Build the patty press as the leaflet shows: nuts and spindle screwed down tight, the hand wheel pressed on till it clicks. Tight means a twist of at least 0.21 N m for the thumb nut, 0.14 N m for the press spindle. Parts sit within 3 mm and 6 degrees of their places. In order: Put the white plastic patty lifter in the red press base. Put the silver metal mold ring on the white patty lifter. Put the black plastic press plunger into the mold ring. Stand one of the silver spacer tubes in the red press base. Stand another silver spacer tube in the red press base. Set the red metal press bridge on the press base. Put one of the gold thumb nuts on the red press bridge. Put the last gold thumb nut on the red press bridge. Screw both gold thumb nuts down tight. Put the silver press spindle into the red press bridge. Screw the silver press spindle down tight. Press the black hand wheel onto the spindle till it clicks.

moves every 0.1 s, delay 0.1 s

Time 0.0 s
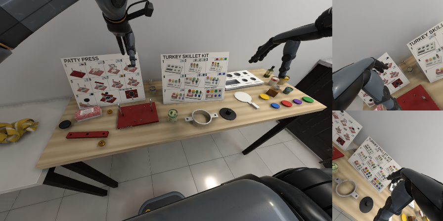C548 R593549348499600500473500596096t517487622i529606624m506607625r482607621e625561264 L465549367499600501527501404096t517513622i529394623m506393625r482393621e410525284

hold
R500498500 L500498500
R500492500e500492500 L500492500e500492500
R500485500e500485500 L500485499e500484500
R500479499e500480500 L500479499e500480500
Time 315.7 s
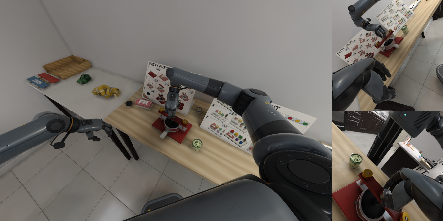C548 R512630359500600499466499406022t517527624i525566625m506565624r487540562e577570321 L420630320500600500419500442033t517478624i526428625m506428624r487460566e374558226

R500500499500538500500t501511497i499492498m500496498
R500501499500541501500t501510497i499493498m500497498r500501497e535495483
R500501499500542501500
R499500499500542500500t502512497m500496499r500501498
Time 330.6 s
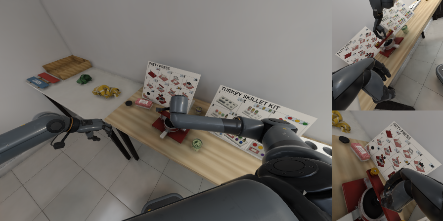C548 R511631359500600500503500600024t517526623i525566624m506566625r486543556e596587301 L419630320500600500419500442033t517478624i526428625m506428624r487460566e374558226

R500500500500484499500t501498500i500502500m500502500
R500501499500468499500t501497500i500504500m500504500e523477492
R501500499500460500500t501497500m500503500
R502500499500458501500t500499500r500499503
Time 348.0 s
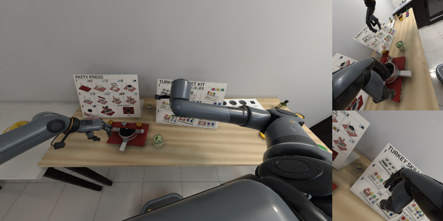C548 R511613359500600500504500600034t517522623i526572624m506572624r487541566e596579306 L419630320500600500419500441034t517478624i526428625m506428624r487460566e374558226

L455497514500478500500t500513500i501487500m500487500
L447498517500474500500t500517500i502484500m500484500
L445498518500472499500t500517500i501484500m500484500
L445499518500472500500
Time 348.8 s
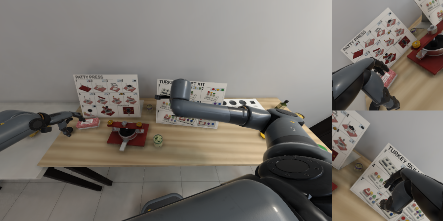C548 R511613359500600500504500600034t517522623i526572624m506572624r487541566e597579306 L374629335501600500485500401080t517502624i528405625m506405625r487460566e374557225

L446512518500473501500
L448517518500473501500e505520521
L452526516500475501500e507522526
L458533514500479501500
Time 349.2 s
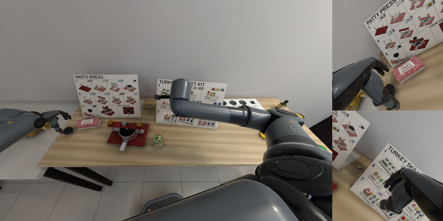C548 R511613359500600500504500600034t517522623i526572624m506572624r487541566e597579306 L347637343501600499530499405080t517502624i528405625m506405625r487460566e376567235

L473534510500486501500
L488529505501493501500
L496516501501497501500
L500505500
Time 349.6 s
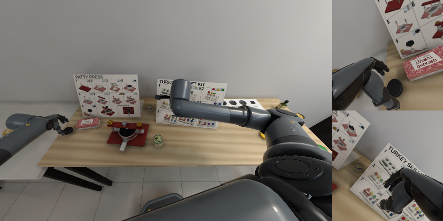C548 R512613359500600500504500600034t517522623i526572624m506572624r487541566e597579305 L340648345501600500543500410080t517502624i528405625m506405625r487460566e379574242

hold
hold
hold
hold
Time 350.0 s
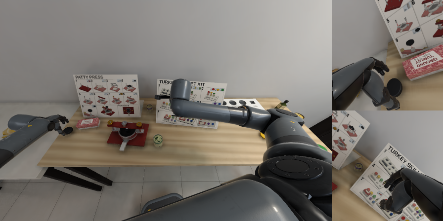C548 R511613359500600500504500600034t517522623i526572624m506572624r487541566e597579306 L340649345500600500543500410080t517502624i528405625m506405625r487460566e379575242

hold
L500500500
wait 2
L501510500t500497500i500503500m500503500
L501519499t500495500i500505500m500505500
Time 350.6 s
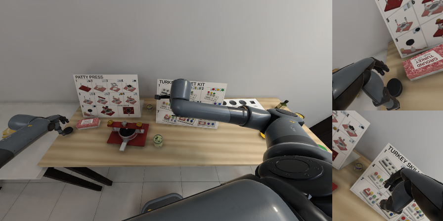C548 R511613359500600500504500600034t517522623i526572624m506572624r487541566e597579306 L340650345500600500543500410079t517501624i528406625m506405625r487460566e380575243

L501520499i500505500m500505500
L500515499t500495500i500505500m500505500
L500508499t500496500i499505500m500505500
Lt500496500i499505500m500505500
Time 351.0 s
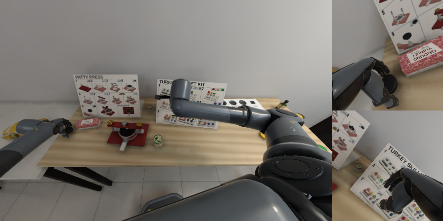C548 R511613359500600500504500600034t517522623i526572624m506572624r487541566e597579306 L340657345500600500543500410066t517495624i527412625m506412625r487460566e382579244

Lt500496500i500505500m500505500
Lt500496500i500505500m500505500
L500500500t500496500i500505500m500505500
Lt500496500i500505500m500505500
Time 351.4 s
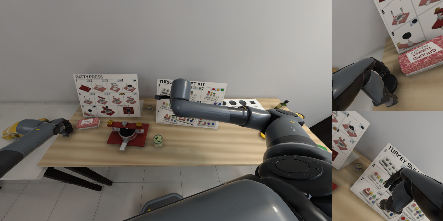C548 R511613359500600500504500600034t517522623i526572624m506572624r487541566e597579306 L340657345500600500543500410056t517491624i527419625m506418625r487460566e382579244

Lt500496500i500505500m500505500
Lt500496500i500505500m500505500
Lt500496500i500505500m500505500
Lt500494500i500502500m500502500
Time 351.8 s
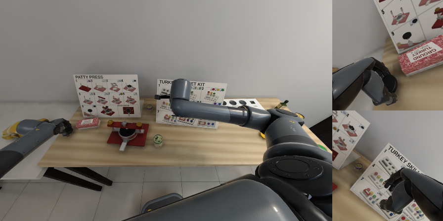C548 R511613359500600500504500600034t517522623i526572624m506572624r487541566e597579306 L340657345500600500543500410049t517489624i526423625m506423625r487460566e382579244

Lt501480498i499508499m500508498r500499498
Lt502468493i499514497m500513495r500500497
L500497500t503466492i499516497m500516495
L502483500500501500500t503465490i498519496m500518494r500500497
L505466500t503465491r500500497
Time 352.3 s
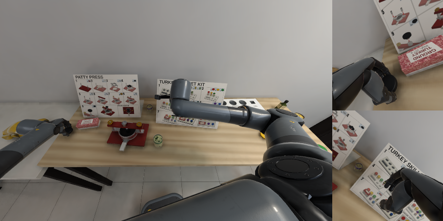C548 R511613359500600500504500600034t517522623i526572624m506572624r487541566e597579306 L340656345500600500543500410045t517485624i526424625m506423624r487460563e381577243

L515454500500503500500
L528450499500507500500r500500497
L539454498500509500500e489472484
L546460498499510499500
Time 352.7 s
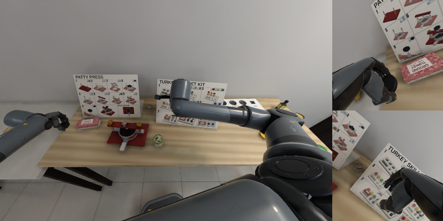C548 R511613359500600500504500600034t517522623i526572624m506572624r487541566e597579306 L349636345499600500536501407045t516486624i526424625m506423624r487460560e376567235

L551466499499512499500r500499498
L555471499500513499500
L557476498500513499500
L559479498499513500500t504465491r500499499
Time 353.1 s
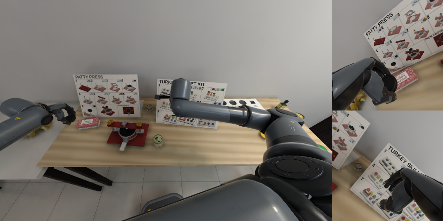C548 R511613359500600500504500600034t517522623i526572624m506572624r487541566e597579306 L368623345499600500522500402045t516486624i526424625m506423624r487459558e374561231

L559483498499513500500
L560486498500514499500
L561488498500514499500
L561490498500513499500e502502513
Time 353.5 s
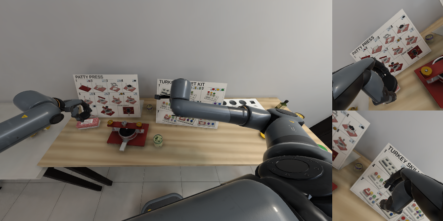C548 R511613359500600500504500600034t517522623i526572624m506572624r487541566e597579306 L397615344499600500499500400045t516486624i526424625m506423624r487458557e374560233

L561494498500513499500
L561497498500514500500
L561503498499514500500
L558508498499513500500
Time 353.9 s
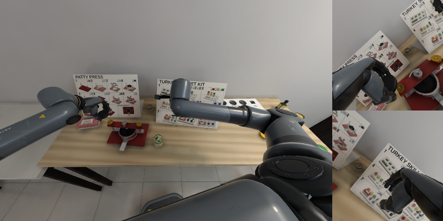C548 R511613359500600500504500600034t517522623i526572624m506572624r487541566e597579306 L421613344500600500482500402045t516486624i526424625m506423624r487458557e376562239

L543513499500510499500
L526517499501506499500
L511512499
hold
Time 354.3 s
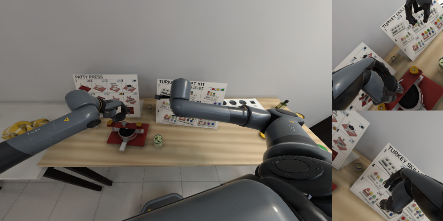C548 R511613359500600500504500600034t517522623i526572624m506572624r487541566e596579305 L440618343500600500467500406045t516486624i526424625m506423624r487458557e379569246

hold
L500499500t505465491m500518495r500499499
hold
hold
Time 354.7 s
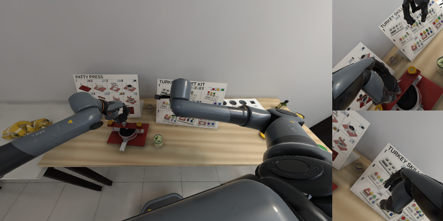C548 R511613359500600500504500600034t517522623i526572624m506572624r487541566e597579306 L441619343500600500467500406045t517486624i526424625m506424624r486457556e380570247

hold
hold
hold
L500499499
L499499498
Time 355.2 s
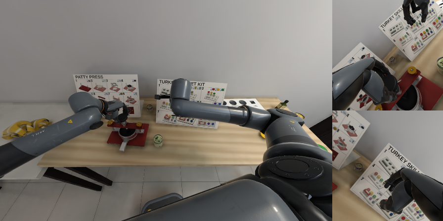C548 R511613359500600500504500600034t517522623i526572624m506572624r487541566e597579306 L441619343500600500467500406045t518486624i526424625m506424625r486457556e380570247

L499501498
L500503499
L500505500
L500505500
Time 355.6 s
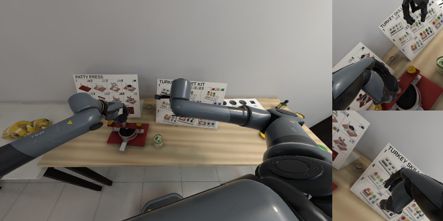C548 R511613359500600500504500600034t517522623i526572624m506572624r487541566e597579306 L441620343500600500467500406045t518486624i526424625m506424625r486457556e379570246

L500505500
L500505500
L500505500
L500505499
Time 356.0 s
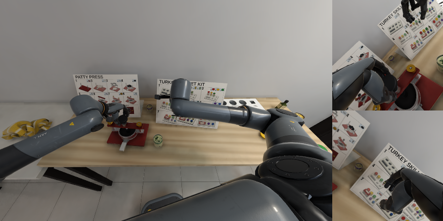C548 R511613359500600500504500600034t517522623i526572624m506572624r487541566e597579306 L440622343500600500467500406045t518486624i526424625m506424625r486457556e380571246

L500505499
L500505500
L501505500
L501505500
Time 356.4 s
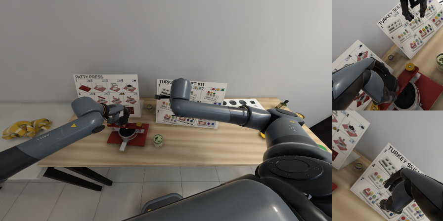C548 R511613359500600500504500600034t517522623i526572624m506572624r487541566e597579306 L440625343500600500467500406045t518486624i526424625m506424625r486457556e380573246

L500505500
L500505499
L500506499
L500506499499500500500
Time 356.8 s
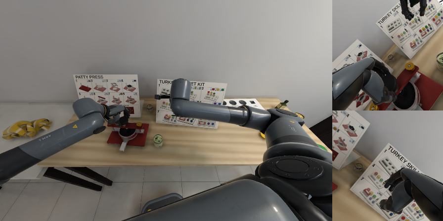C548 R511613359500600500504500600034t517522623i526572624m506572624r487541566e597579306 L440625343500600501467501406045t518486624i526424625m506424625r486457556e380573246

L500500501500500500500
L500500500
Lt502465490m500517495
hold
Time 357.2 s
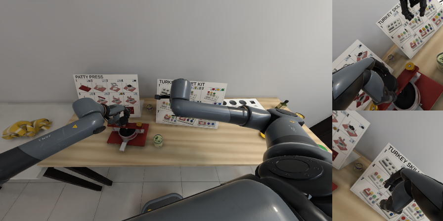C548 R512613359500600500504500600034t517522623i526572624m506572624r487541566e597579306 L440625343500600501467501406045t518486624i526424625m506424625r486457556e380573246

hold
hold
L500501500499500500500
hold
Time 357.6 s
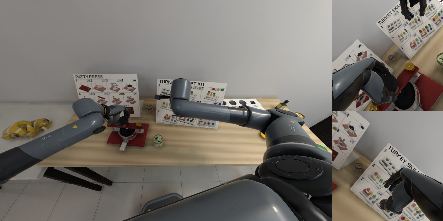C548 R511613359500600500504500600034t517522623i526572624m506572624r487541566e597579306 L440625343500600500467500406045t516486623i526424625m506424625r486457556e380573246

hold
L500502499
L500504499
L500505499
L500507499
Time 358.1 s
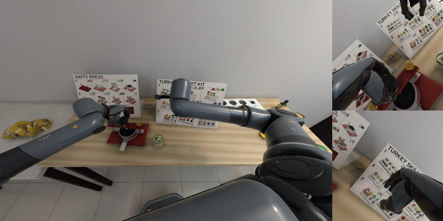C548 R511613359500600500504500600034t517522623i526572624m506572624r487541566e597579306 L440625343500600500467500406045t516486623i526424625m506424625r486457556e380573246

Lt505465491
L499507500
hold
hold
L500505499
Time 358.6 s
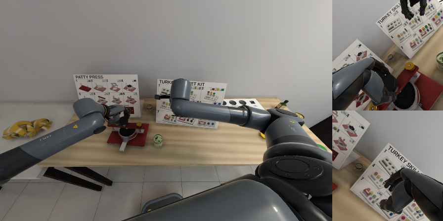C548 R511613359500600500504500600034t517522623i526572624m506572624r487541566e596579306 L440626343500600501467500406045t516486623i526424625m506424625r486457556e380574246

L500504499
L500503499
L500502499
hold
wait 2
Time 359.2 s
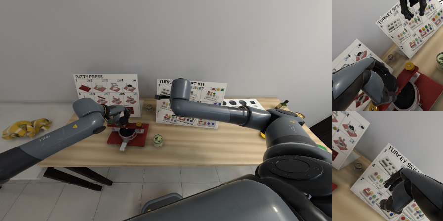C548 R511613359500600500504500600034t517522623i526572624m506572624r487541566e597579306 L440626343500600500467500406045t516486623i526424625m506424625r486457556e380573246

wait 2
L500501499
L500499499
L500498499
L500497499
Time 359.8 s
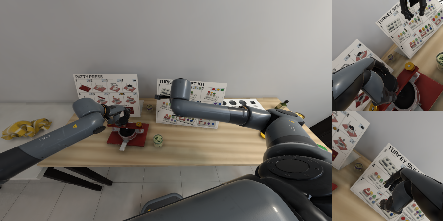C548 R511613359500600500504500600034t517522623i526572624m506572624r487541566e597579305 L440625342500600500467500406045t516486623i526424625m506424625r486457556e380573246

hold
hold
L500499499
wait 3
Lt503478496i499511498m500511497
Lt501496500i500502500m500502500
Lt500501500i500499500m500499500
Lt500501500i500499500m500499500
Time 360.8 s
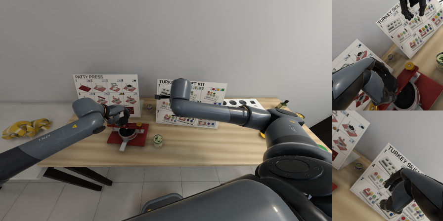C548 R511613359500600500504500600034t517522623i526572624m506572624r487541566e597579306 L440625342500600500467500406048t516487624i526422625m506422625r486457556e380573246

Lt500501500i500498500m500498500
Lt500502500i500498500m500498500
Lt500507500i501493500m500493500r500501503
Lt500507500i501491500m500491499r500502506
Lt500505500i501494500m500494499r500502507
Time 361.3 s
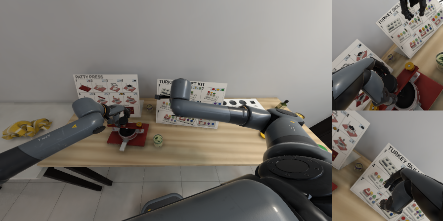C548 R511613359500600500504500600034t517522623i526572624m506572624r487541566e597579306 L440625342500600500467500406058t516492624i527417625m506417625r487458558e380573246

Lt500501500r500502506
Lr500501505
hold
hold
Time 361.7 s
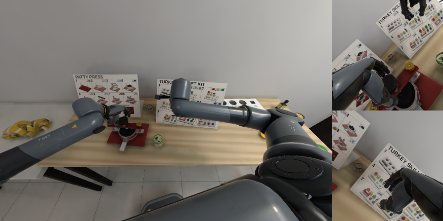C548 R511613359500600500504500600034t517522623i526572624m506572624r487541566e597579306 L440625342500600500467500406065t516494624i527413625m506413624r487460565e380573246

L500482499
L496466497
L479470487
L459486475
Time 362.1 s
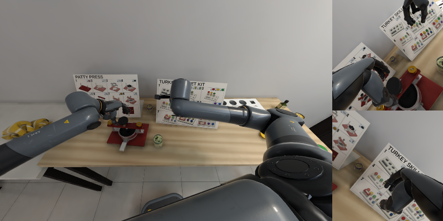C548 R511613359500600500504500600034t517522623i526572624m506572624r487541566e596579305 L436615340500600500467500406065t516494624i527413625m506412624r487460566e377567242

L449501468
L448511467
L448518468
L450520470
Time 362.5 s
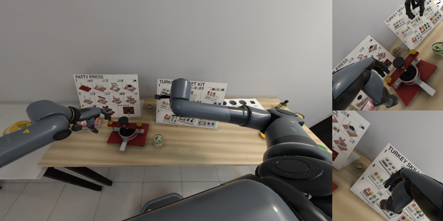C548 R512612359500600500504500600034t517522623i526572624m506572624r487541566e597579306 L414619326500600500467500406065t516494624i527413625m506412624r487460566e374552222

L451522471
L452522471500500501500
L460519476
L472514483
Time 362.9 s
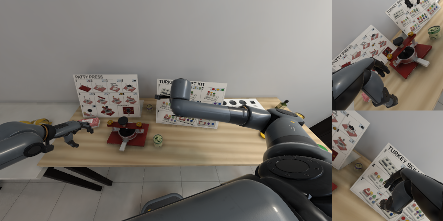C548 R511613359500600500504500600034t517522623i526572624m506572624r487541566e597579306 L396627314500600500466500406065t516494624i527413625m506412624r487460566e375542213

L485507492
L496502498
hold
hold
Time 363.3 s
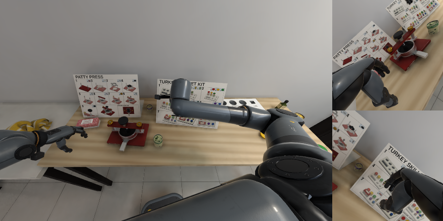C548 R511613359500600500504500600034t517522623i526572624m506572624r487541566e597579306 L390629311500600500466500406065t516494624i527413625m506412624r487460566e376539211

hold
hold
hold
L500500500
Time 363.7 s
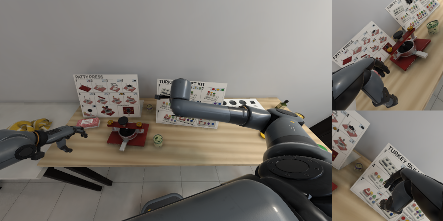C548 R511613359500600500504500600034t517522623i526572624m506572624r487541566e597579306 L390629311500600500466500406065t516494624i527413625m506412624r487460566e376539211

hold
hold
hold
hold
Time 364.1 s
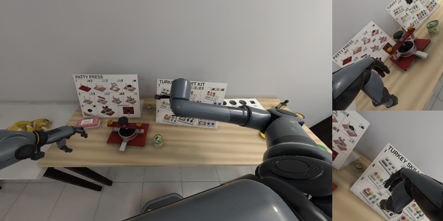C548 R511613359500600500504500600034t517522623i526572624m506572624r487541566e597579306 L390629311500600500466500406065t516494624i527413625m506412624r487460566e376539211

hold
hold
hold
hold
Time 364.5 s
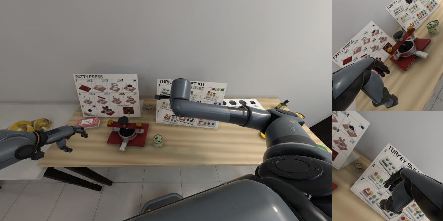C548 R511613359500600500504500600034t517522623i526572624m506572624r487541566e597579306 L390629311500600500466500406065t516494624i527413625m506412624r487460566e376539211

done
